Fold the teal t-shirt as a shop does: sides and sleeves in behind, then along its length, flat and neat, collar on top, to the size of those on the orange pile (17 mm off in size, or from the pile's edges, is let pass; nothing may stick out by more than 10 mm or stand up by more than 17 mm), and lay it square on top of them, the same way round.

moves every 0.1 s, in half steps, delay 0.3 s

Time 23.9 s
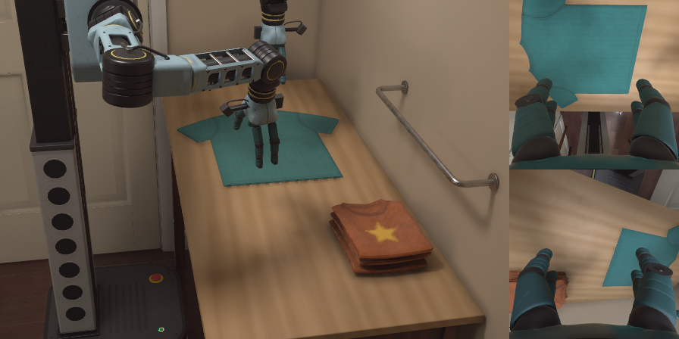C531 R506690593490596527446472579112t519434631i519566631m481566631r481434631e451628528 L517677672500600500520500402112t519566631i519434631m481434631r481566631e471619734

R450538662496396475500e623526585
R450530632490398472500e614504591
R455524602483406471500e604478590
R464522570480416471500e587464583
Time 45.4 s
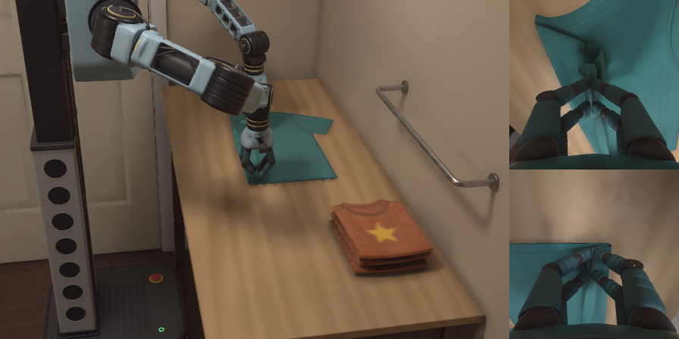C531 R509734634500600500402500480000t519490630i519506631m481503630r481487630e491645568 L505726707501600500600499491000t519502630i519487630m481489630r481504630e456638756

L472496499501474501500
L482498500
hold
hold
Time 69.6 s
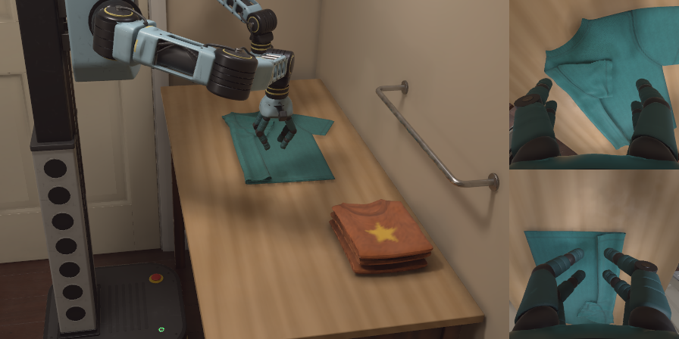C531 R522712637499600500402499481026t518479631i519521631m481521631r481479631e493637569 L512712713500600499594500465112t519566631i519434631m481434631r481566631e455632759

hold
hold
B502500500
B510500500
B522500500
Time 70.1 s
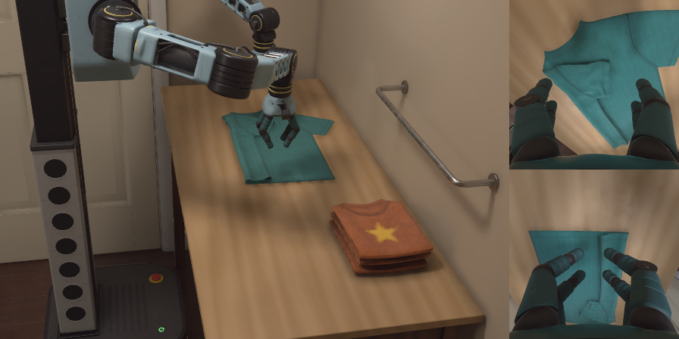C531 R523712637499600500402499481026t518479631i519521631m481521631r481479631e494637569 L513711713500600500594500465112t519566631i519434631m481434631r481566631e455632758

B533500500
B540500500
B543500500
B540500500
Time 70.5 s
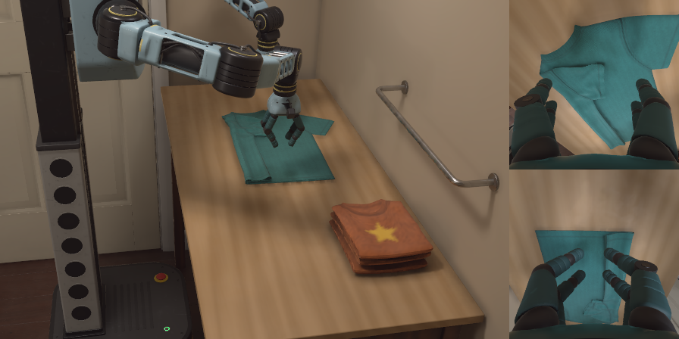C531 R532712639500600500402500481026t518479631i519521631m481521631r481479631e502637571 L522711715500600500594500465112t519566631i519434631m481434631r481566631e463632760

B533500500
B523500500
B511500500
hold
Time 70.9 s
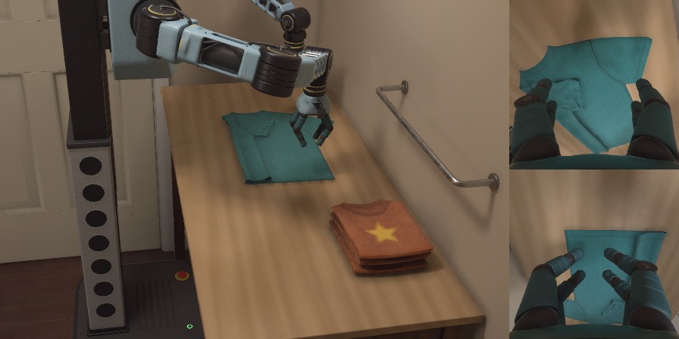C531 R549712643499600500402499481026t518479631i519521631m481521631r481479631e518636574 L539712718500600500594500465112t519566631i519434631m481434631r481566631e479632763

hold
hold
hold
hold
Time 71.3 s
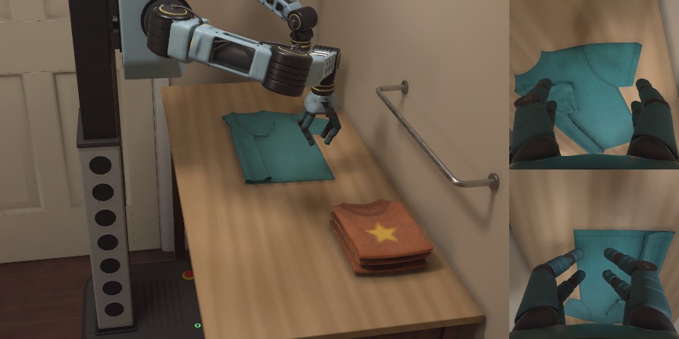C531 R549711643500600500402500481026t518479631i519521631m481521631r481479631e521636574 L539711719500600500594500465112t519566631i519434631m481434631r481566631e482632764

hold
hold
hold
R499500499t500497500i500503500m500504500r500497500 L500500500t500490500i500511500m500511500r500489500
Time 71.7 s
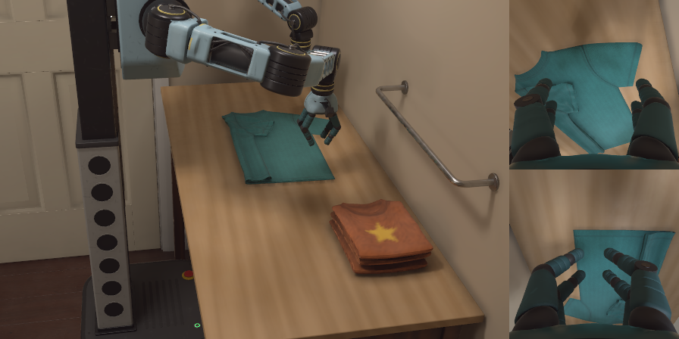C531 R550712643499600500402499481026t518479631i519521631m481521631r481479631e521637575 L540712719500600500594500465112t519566631i519434631m481434631r481566631e482632764

R501504499 L506502500t500488500i500513500m500512500r500488500
R503506500 L510504498t500489500i500512500m500511500
R503508500 L515504498t500490499i500511499m500510499r500491499
R506510500 L518504498t500489500i500511500m500511500r500490500
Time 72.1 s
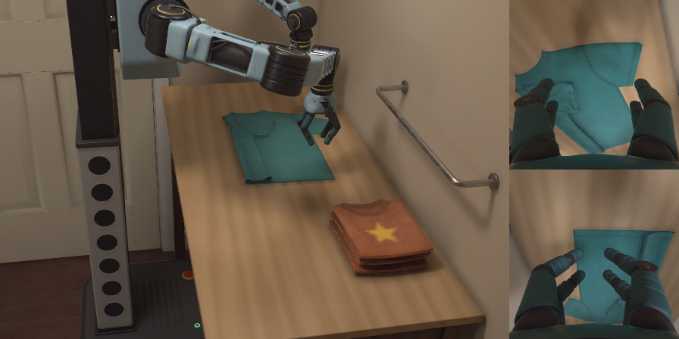C531 R550712643500600500402499481030t518477631i519523631m481523631r481477631e521637575 L540711719500600500594500465100t519558632i519442631m481441632r481559632e482632763

R506514500 L522506496500502500500t500489500i500512500m500511500r500489500
R508518500 L525510496t500488500i500512500m500512500r500489500
R510520498 L530512497t500489500i500512500m500511500r500490500
R510520498 L530514497t500489500i500512500m500511500r500490500
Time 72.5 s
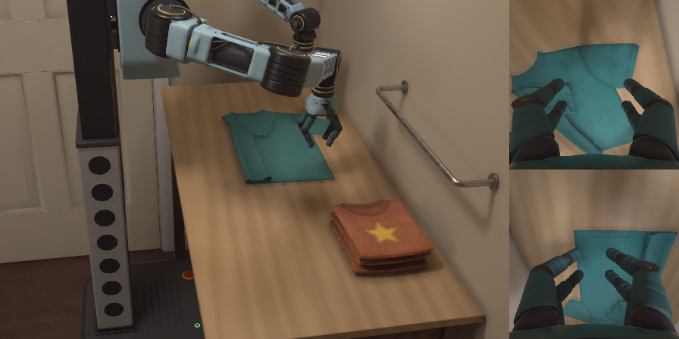C531 R551714643499600500402499481032t518476631i519524632m481525631r481476631e521637575 L544713718500600500593500464071t519543631i519456631m481455631r481546632e484633762

R510520498501502499500 L530516497t500488500i500512500m500512500r500489500
R507520498 L528516496501502499500t500490500i500511500m500512500r500489500
R507522498 L527516497t500495500i500505500m500505500r500488500
R506522500 L527518497t500497500i500504500m500506500r500494500
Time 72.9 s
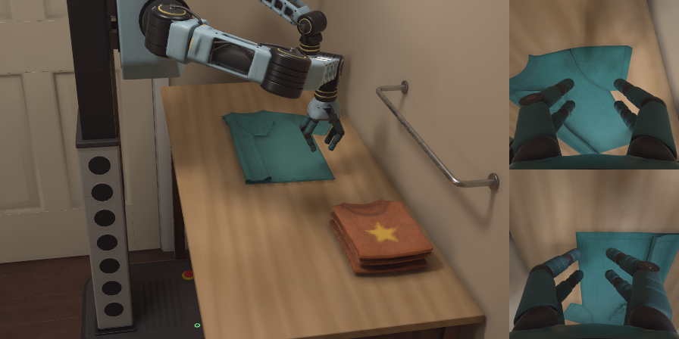C531 R553717643499600500402499481032t518476631i519524632m481525631r481476631e521639576 L548715718499600500593501464047t519531631i519468631m481466631r481536632e487635758

R506522500 L524520497m500502499r500498499
R506522500 L523520499t500494498i500507498m500508498r500495498
R504522498 L521520497t500499500i500501500m500502500r500498500
R501522499 L518520498r500498500
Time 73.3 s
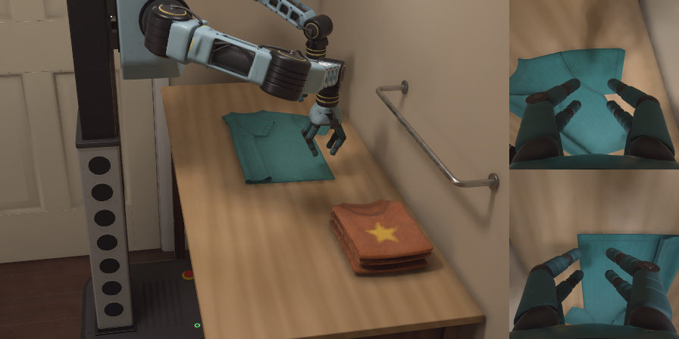C531 R554721643500600500402500482032t518476631i519524632m481525631r481476631e521641578 L553718717499600500593501463034t519525631i519474631m481474631r481527631e490637754

R501522499 L517522496
R500522500 L515522498
R500522500 L514522499
R500522500 L513524501
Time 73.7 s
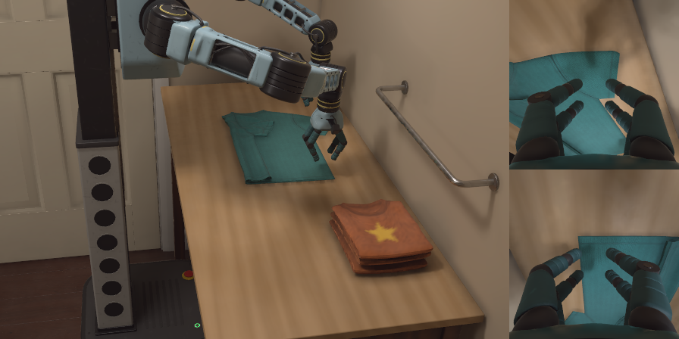C531 R555725642500600500402500482032t518476631i519524632m481525631r481476631e521642579 L556722717499600500593501463032t519524631i519476631m481476631r481525631e492639750

R500522500 L511526499
R501522499 L511526499
R501524499 L510528498
R500524500 L508530500
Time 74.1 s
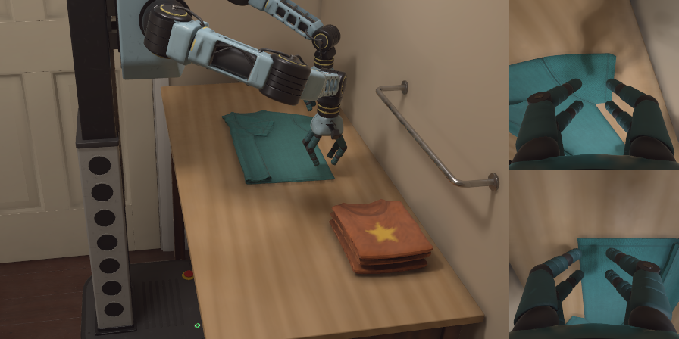C531 R555728642500600500402500482032t518476631i519524632m481525631r481476631e521644580 L559726717499600500593500463032t519524631i519475631m481475631r481525631e493642746

R499524499 L508530500
R499522499 L507530498
R497520500 L504528498
R497516500 L503524500
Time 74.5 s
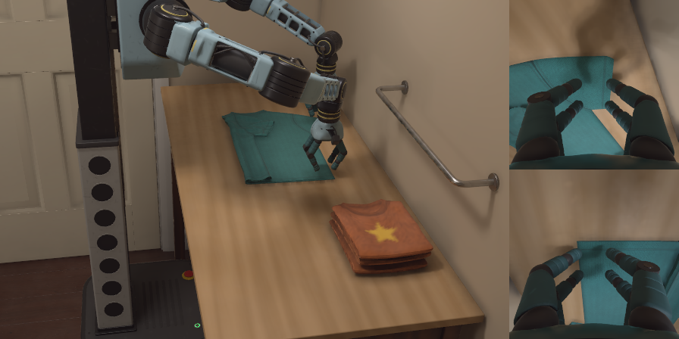C531 R556732642500600500402500482032t518476631i519524632m481525631r481476631e521646581 L561731717499600500593501463032t519524631i519475631m481475631r481525631e494645742

R497514500 L500520500
R499510499 L500516500
R499508499 L500512500
hold
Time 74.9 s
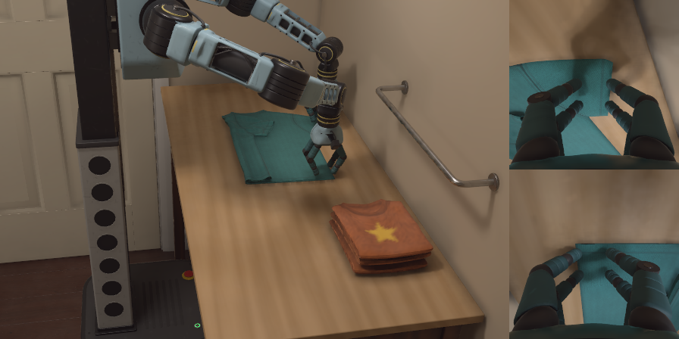C531 R556735642500600500402500482032t518476631i519524632m481525631r481476631e521647582 L561734717499600500593500463032t519524631i519475631m481475631r481525631e495648739

hold
hold
hold
hold
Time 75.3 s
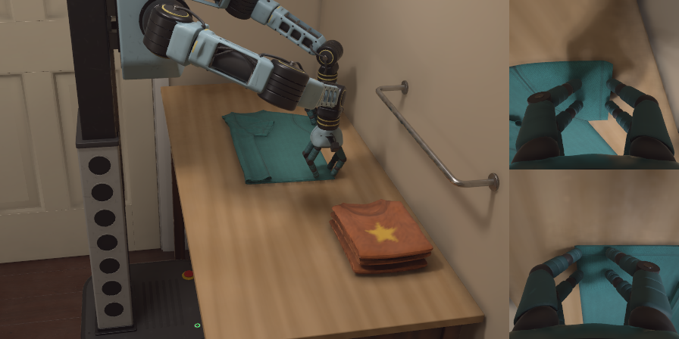C531 R556736642500600500402500482032t518476631i519524632m481525631r481476631e521648582 L562736717500600500593500463032t519524631i519475631m481475631r481525631e495649738

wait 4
R497500500
R497502500 L496502502
R497506500
R499506501 L496504499
R499506501 L496506499
R497506500 L497506500
R497506500 L497506500
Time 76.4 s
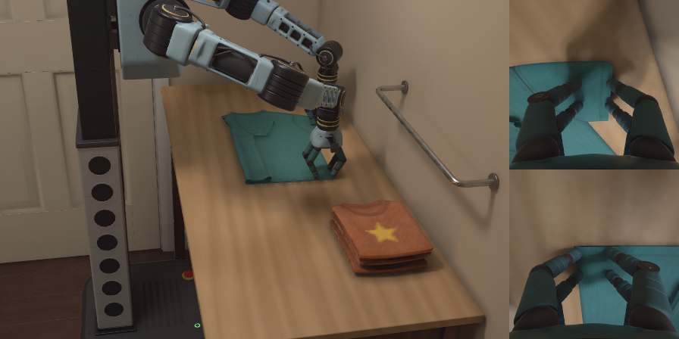C531 R556737642500600500402500482032t518476631i519524632m481525631r481476631e520648582 L562737717500600500593500463032t519524631i519475631m481475631r481525631e495649738

R497508500 L497506500
Ri500501500
L497506500500502500500
Lt499501500
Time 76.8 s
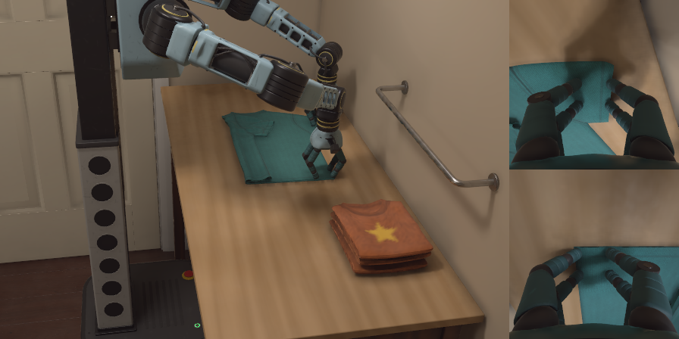C531 R556737642500600500402500482032t518476631i519524631m481524631r481476631e520649583 L562737717500600500593500463032t519524631i519475631m481475631r481525631e495649737

hold
hold
Ri500502500
Rt500505500i500496500m500496500r500505500 Lt500496500i500505500m500505500r500495500
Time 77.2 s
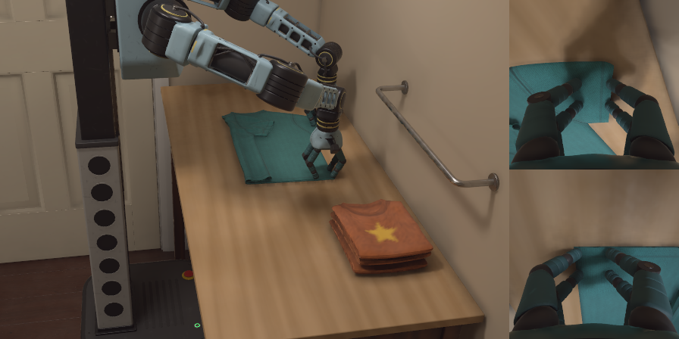C531 R556737642500600500402500482032t518476631i519524631m481524631r481476631e520649583 L562737717500600500593500462033t518524631i519475631m481476631r481525631e495650737

L497504500t500495500
Rt500505500m500495500r500505500 Li500505500m500505500
R499504499t500505500i500496500m500496500r500505500 L496502502t500495500i500505500m500505500r500495500
Rt500505500i500496500m500496500r500505500 Lt500495500i500505500m500505500r500496500
Rt500505500m500496500r500505500 Li500505500m500505500r500496500
Rt500505500i500496500m500496500r500505500 L499504501t500495500i500505500m500505500r500496500
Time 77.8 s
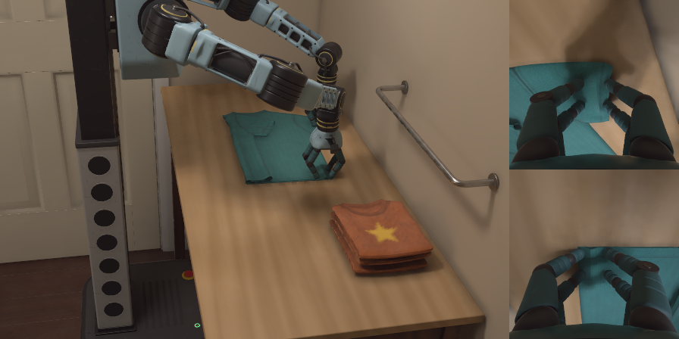C531 R555737642500600500402500482023t518481631i519521631m481521631r481481631e520649583 L562737717500600500593500462023t518519631i519480631m481480631r481520631e495650737

Rt500505500m500496500r500505500 Lt500496500i500505500m500505500r500496500
Rt500505500i500496500m500496500r500505500 Lt500496500i500505500m500505500r500496500
Rt500505500i500501500m500501500r500505500 Lt500496500i500505500m500505500r500496500
Rt500505500r500505500 L496502502t500496500i500505500m500505500r500496500
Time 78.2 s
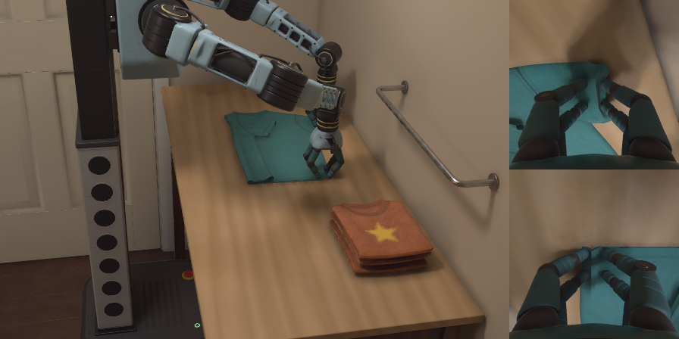C531 R556737642500600500402500482015t518487631i519518631m481517631r481485631e520649583 L562737717500600500593500462013t518514631i519485631m481485631r481516631e495649737

Rt500505500r500505500 Lt500496500i500505500m500505500r500496500
Rt500505500i500502501r500505500 L496504502t500496500i500505500m500505500r500501500
R496506499t500505500r500505500 Lt500496500i500506499m500506499
Rt500505500r500505500 L499504501t500495500i500506499m500506499
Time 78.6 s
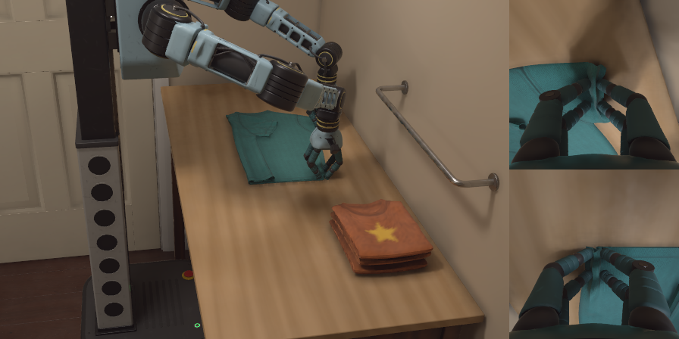C531 R556737642500600500402500482008t518492631i519517630m481517631r481491631e520649583 L561737717500600500593500462004t518510631i519489631m481489631r481512631e495649737

Rt500504500r500506500 Lt500499499i500502499m500506499
R497504500t500501499i500499500m500499500r500502499 L499504501t500500499m500505500
Rt500510495i500484495m500484495r500515492 Lm500505500
Rt500518488i500471486m500471486r500527481 Lt500499500i500503499m500502500
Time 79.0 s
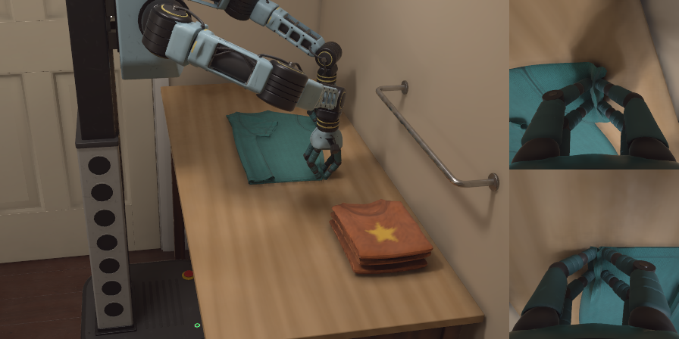C531 R556737642500600500402500482004t518498631i519518631m481518631r481496632e520649583 L561737717500600500593500462002t518508632i519490632m481494631r481514631e495649737

Rt500523484i500464478m500465479r500533474 Lt501490496i500517492m500514492r500486494
R499506499i500465479r500532475 Lt501481490i500529483m500526482r500473486
Rt500522485 L497502500t500476485i500537474m500533474r500465478
L497502500t500476485i500536474
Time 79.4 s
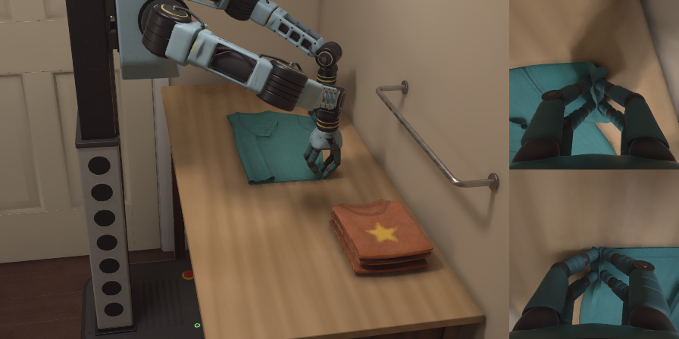C531 R556738642500600500402500482000t518500630i519516630m481515630r481499630e520649583 L561737717500600500593500462001t518508631i519491631m481497631r481513630e495649737

R496504499
L496504502
hold
R494504498 L493504502
R493504499 L492504503
R491506498 L492502503
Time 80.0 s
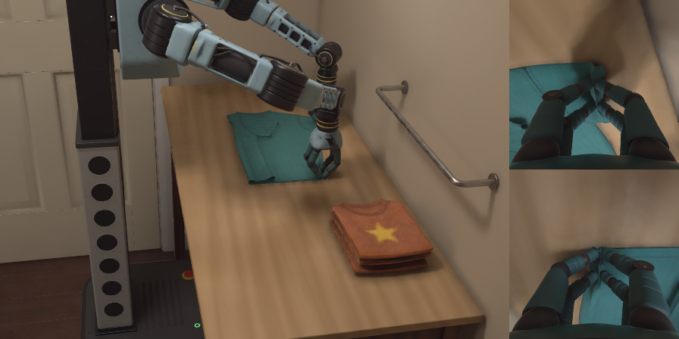C531 R555738642500600500402500482000t518500630i519516630m481515630r481499630e520649583 L561737717500600500593500462000t518508631i519492631m481497631r481512630e495649738

R491504498 L492504503
R491504498 L492504503
R491506498 L492504503
R491506498 L492504503
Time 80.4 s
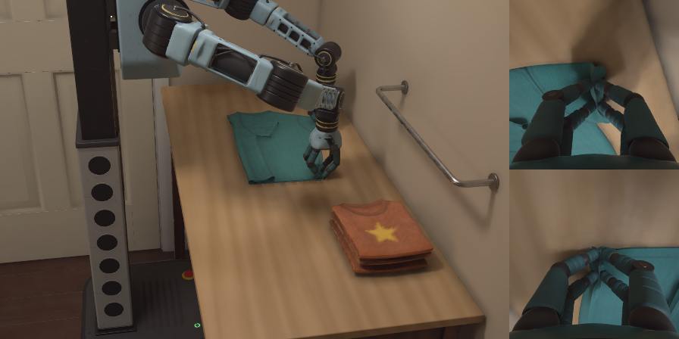C531 R555738642500600500402500482000t518500630i519516630m481515630r481499630e520649582 L561737717500600500593500462000t518508631i519492631m481497631r481512630e495649739

R491504498 L492504503
R491504498 L492504503
R491506498 L492504503
R491506498 L492504503
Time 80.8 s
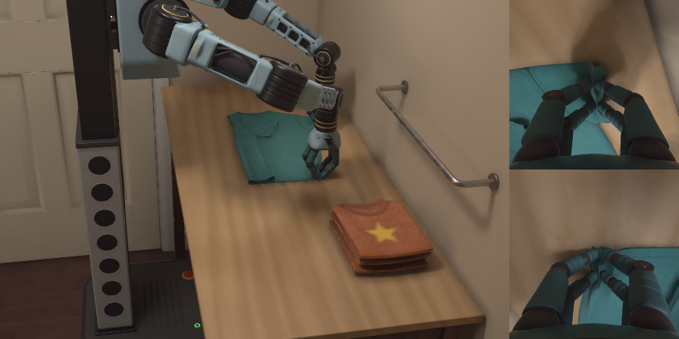C531 R554738642500600500402500482000t518500630i519516630m481515630r481499630e520649582 L560737717500600500593500462000t518508631i519492631m481497631r481512630e494649740

R491504498 L492504503
R491504498 L492504503
R491506498 L492504503
L492504503
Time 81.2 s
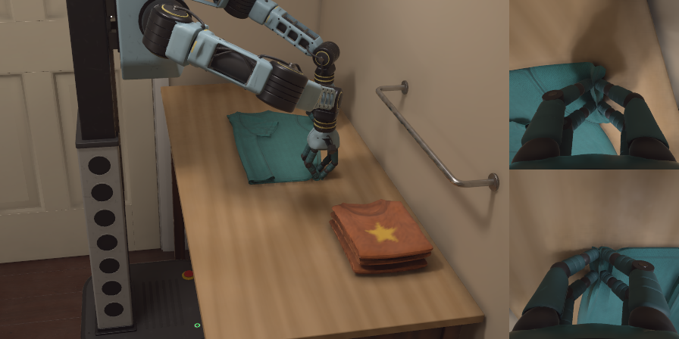C531 R553738642500600500402500482000t518500630i519516630m481515630r481499630e520649582 L560737718500600500593500462000t518508631i519492631m481497631r481512630e494649740

R493506499
hold
hold
hold
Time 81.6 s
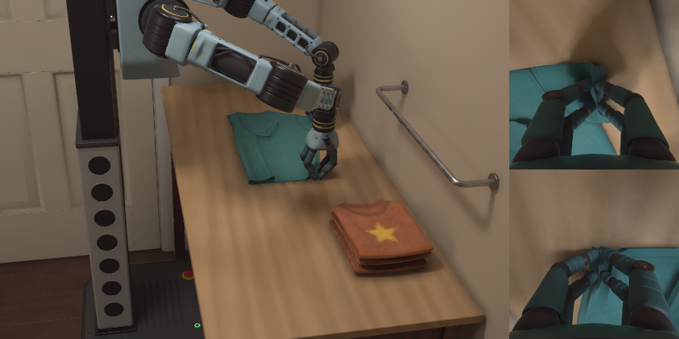C531 R553738642500600500402500482000t518500630i519516630m481515630r481499630e520649581 L559737718500600500593500462000t518508631i519492631m481497631r481512630e494649741

hold
R496504499 L493500502503498500500
R496502499 L493494502504498498500
R496500499 L492486500508498497500
R493498499 L492476500512498495500
R493494499 L487468499515498495500
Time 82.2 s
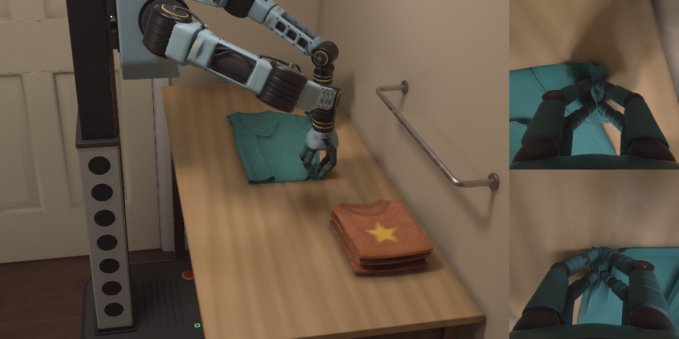C531 R553738642500600500402500482000t518500630i519516630m481515630r481499630e520649581 L559737718501600501593500463000t518508631i519492631m481497631r481512630e494648742

R493492499 L482462500519496493500
R493488499 L477458499521494492500
R493488499 L472456499524490492500
R493486499 L469456499524486492500
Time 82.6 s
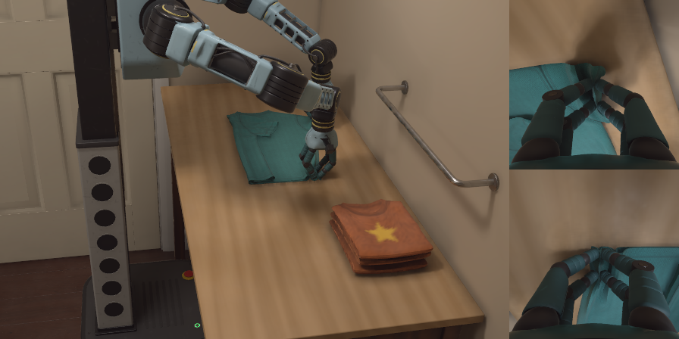C531 R552737642500600500402500482000t518500630i519516630m481515630r481499630e520648580 L557733718503600509593500464000t518508631i519492631m481497631r481512630e493644745

R493488499 L463460499525484493500
R491488498 L459464498524482494500
R489488498 L457470497524480494500
R489488498 L456474496522476496500
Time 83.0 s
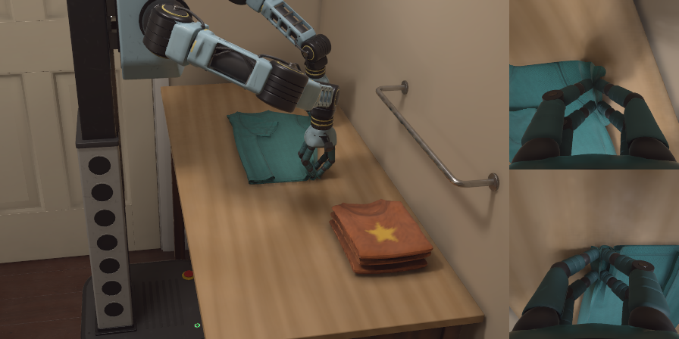C531 R551735642500600500402500482000t518500630i519516630m481515630r481499630e520647579 L552726718508597523596499471000t518508631i519492631m481497631r481512630e493639748

R486490498 L454480497522474496500
R486490498 L453484496521472497500
R486492498 L452488497520470499500
R486492498 L452494497516466500500
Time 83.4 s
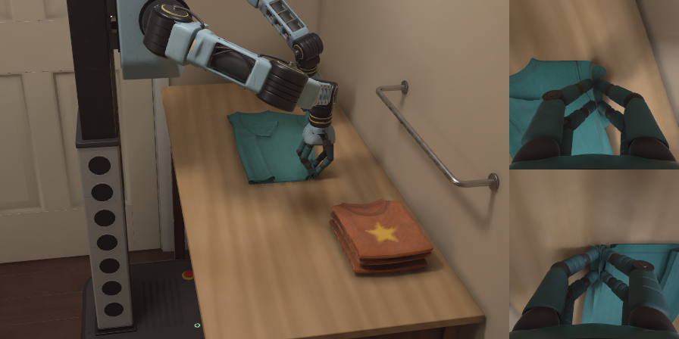C531 R550733641500600500402500482000t518500630i519516630m481515630r481499630e520647578 L546722718507594534598499481000t518508631i519492631m481497631r481512630e494636748

R486494498 L453498499514464502500
R486496498 L454500497511464502500
R486498498 L456500496509462502500
R484498497 L457500494506462502500
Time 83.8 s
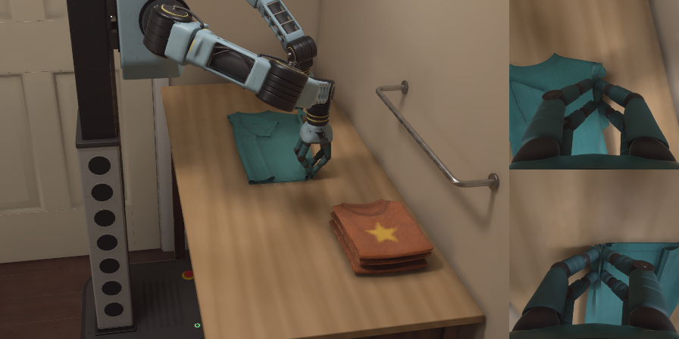C531 R548732641500600500402500482000t518500630i519516630m481515630r481499630e519646577 L539721718501590543600500498000t518508631i519492631m481497631r481512630e495636746

R484500497 L457500494503460500500
R484500497 L458500493500460500500
R483500498 L459500495497460500500
R484500500 L461502495494464498500
